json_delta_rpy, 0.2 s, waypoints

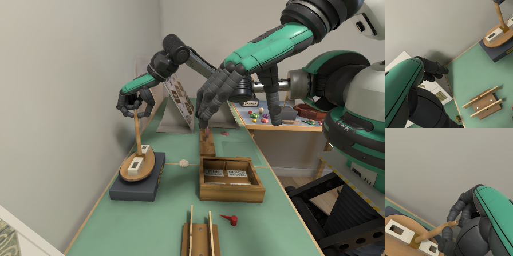R 683 -60 211, 6 0 -100, 100 1 6, 1, tips 18 34 106, 19 57 108, 7 44 73, -10 41 65, -22 40 58. L 439 150 303, 0 0 -100, -100 0 0, 96, tips 15 12 123, 21 -106 124, 4 -106 125, -13 -107 122, -28 -104 102. Camera 510 427 406, 2 -91 -41, -100 -3 3

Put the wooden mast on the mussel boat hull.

{"right": {"position": {"x": 0.1, "y": 0.7, "z": 0.0}, "rotation": {"roll": -0.4, "pitch": -0.2, "yaw": 0.0}, "grip": 0.04, "thumb": {"thumb_x": 2.0, "thumb_y": -2.0, "thumb_z": 0.0}, "index": {"index_x": 0.0, "index_y": 4.0, "index_z": 0.0}, "ring": {"ring_x": -0.1, "ring_y": 0.0, "ring_z": -1.7}, "little": {"little_x": 0.2, "little_y": 0.1, "little_z": -0.4}}, "left": {"position": {"x": 0.2, "y": -0.4, "z": 0.5}}}
